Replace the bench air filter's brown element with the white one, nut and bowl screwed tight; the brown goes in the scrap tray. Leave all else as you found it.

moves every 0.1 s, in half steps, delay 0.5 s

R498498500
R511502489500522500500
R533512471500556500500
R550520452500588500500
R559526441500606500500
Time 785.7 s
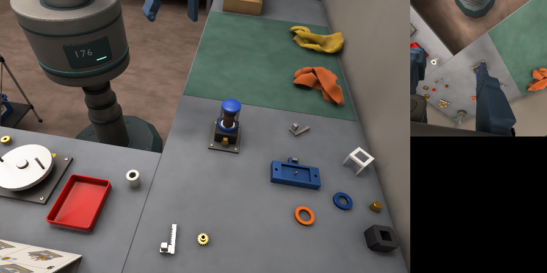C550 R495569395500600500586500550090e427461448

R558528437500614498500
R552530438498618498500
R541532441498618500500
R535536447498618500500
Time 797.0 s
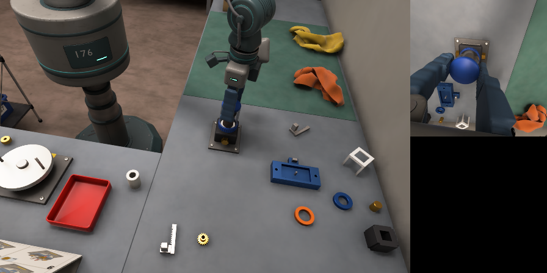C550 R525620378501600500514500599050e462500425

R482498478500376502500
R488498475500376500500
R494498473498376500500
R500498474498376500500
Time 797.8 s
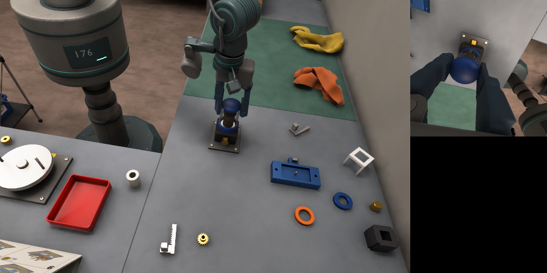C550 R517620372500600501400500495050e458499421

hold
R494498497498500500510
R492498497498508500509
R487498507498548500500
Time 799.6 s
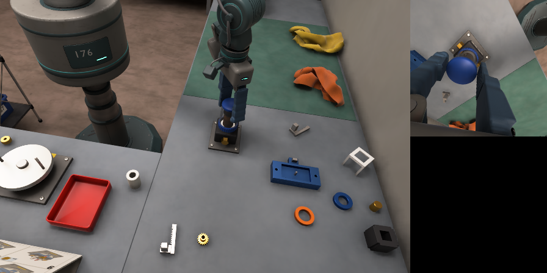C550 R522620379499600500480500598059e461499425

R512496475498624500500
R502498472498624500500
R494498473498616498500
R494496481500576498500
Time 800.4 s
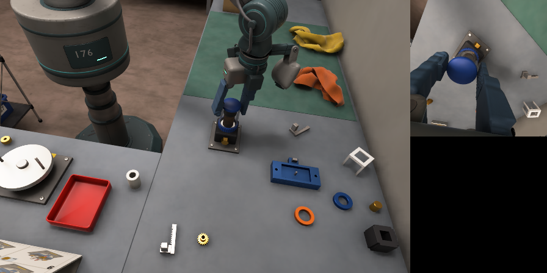C550 R530620372499600500600501501059e464507422

hold
hold
hold
hold
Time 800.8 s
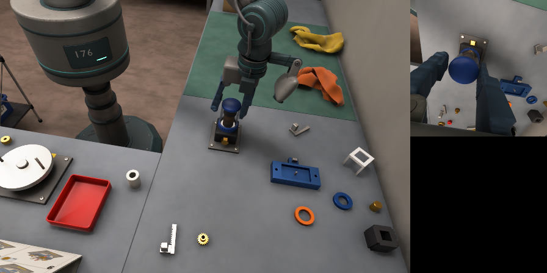C550 R530620371499600501598501478059e464508421

hold
R500496502500490498500
R497496510500450498500
R496496520500406498500
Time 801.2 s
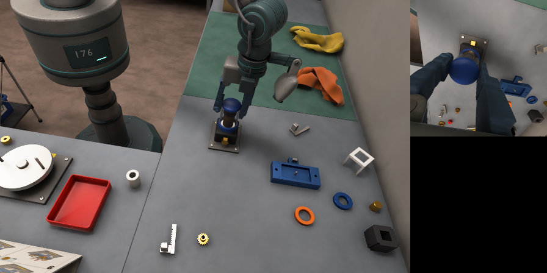C550 R530620371499600500597501478050e464507421

R492496525500380498500
R486496525502376498500
R482496522502376498500
R478496518502376500500
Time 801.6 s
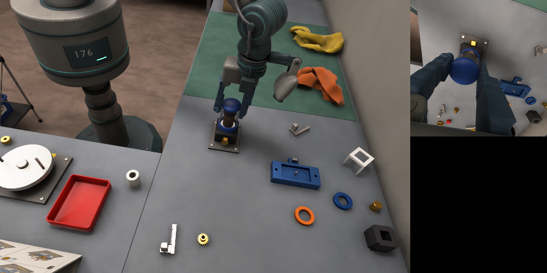C550 R530620372499600500600501490050e464507422

R475496514502376500500
R471496507502376500500
R472496502502376500500
R472496498502376502500
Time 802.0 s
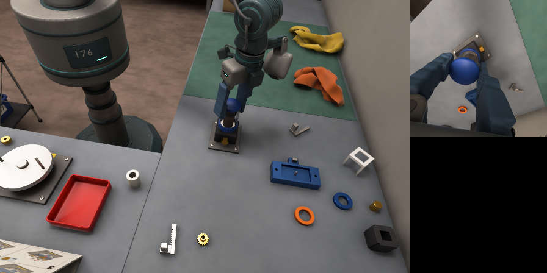C550 R528620377500600499572501569050e463503424

R473496492502376502500
R475496486500376502500
R479496482500376502500
R484496478500376502500
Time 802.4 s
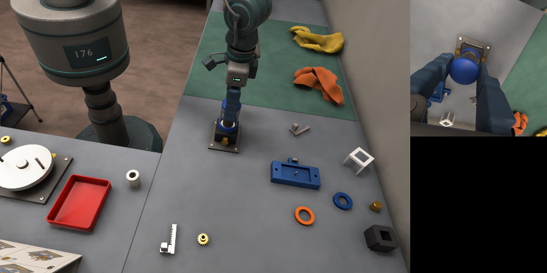C550 R523620378501600499492501600050e461498425

R490496477498374502500
R494496475498374502500
R500494476498376502500
R504492478498384500500
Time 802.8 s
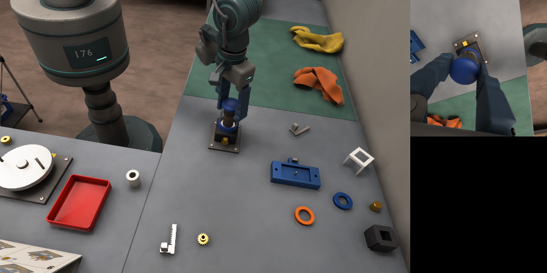C550 R518620376501600500418501558050e458497423

R503492486498424500500
hold
R498496500498496500500
hold
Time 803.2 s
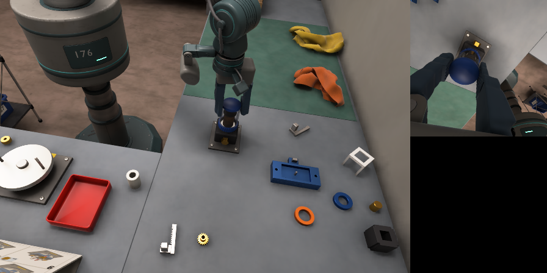C550 R518620370500600501404501474050e458499420

hold
R496472502
R496442502
R498404504500508498500
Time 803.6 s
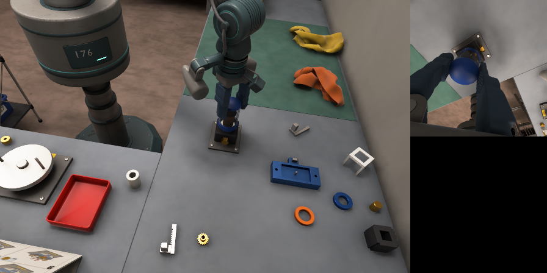C550 R518619369500600500418500443050e458500420

R505390514500522500500
R528410549500558500500
R553450587500594500500
R571496609502614500500
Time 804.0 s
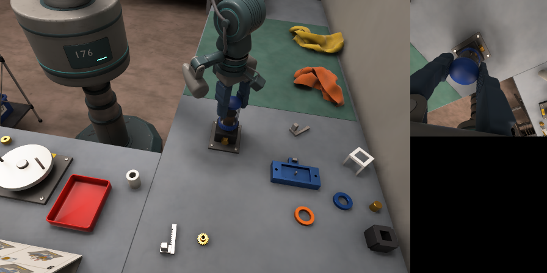C550 R518614369500600500418500443050e457497421

R575526607502618500500
R562566588502618500500
R548594567500618498500
R532608545500612498500
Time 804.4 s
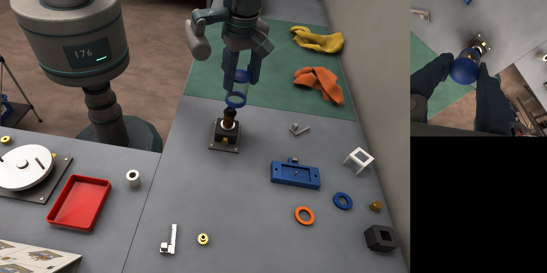C550 R524598377500600499402500478050e455489429

R524602528500602498500
R515588515500574498500
R505574507500544498500
R500552502500518496500
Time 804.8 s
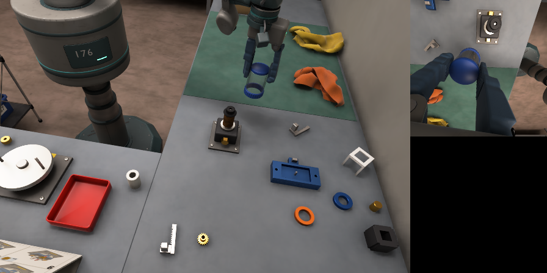C550 R538609396499600499418499558050e466496436

R498534500500506498500
R496514500
hold
hold
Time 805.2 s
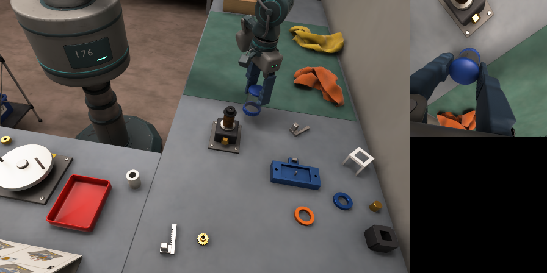C550 R542629399499600500460500592050e473508435

R498500502500500500510
hold
hold
hold
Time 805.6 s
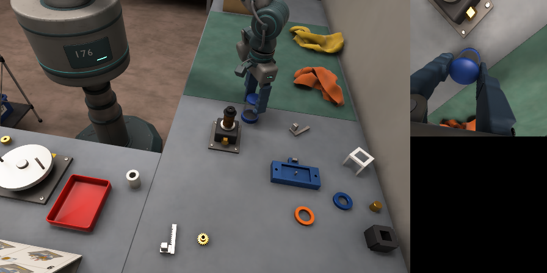C550 R542633399500600500463500593050e474511435

R496492502
R493474505
R493454509500504500500
R501434508500524500500
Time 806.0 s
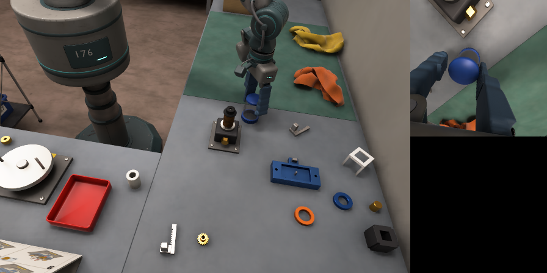C550 R542634400500600500463500593060e474511435

R510426505500548500500
R516434499500580500500
R517448493500602500500
R514458483500614500500
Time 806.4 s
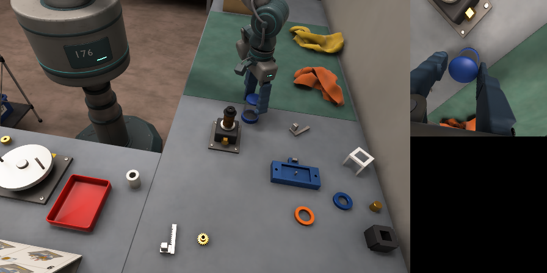C550 R542630400500600500464500593060e473508435

R508462473500616500500
R501468462500616500500
R494474455500616500500
R484480450500616500500
